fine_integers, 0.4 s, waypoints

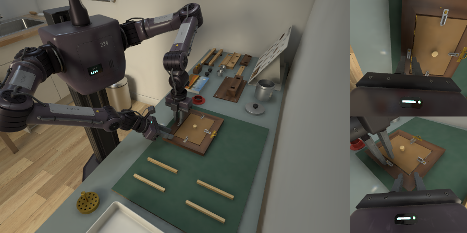R 468 70 43, 42 70 -58, 86 -52 0, 30. L 450 152 65, 0 -1 -100, 97 24 -1, 17. Base. Camera 951 -389 690, -54 55 -64, 73 69 -2
46815,7004,4307,-21389,-12052,-10959,3035,44978,15221,6463,19354,24738,-131,1730,0,0,0

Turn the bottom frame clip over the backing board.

46770,6982,4043,-21436,-12065,-10869,3035,44937,15306,4475,19353,24741,-61,30,-13,11,-2
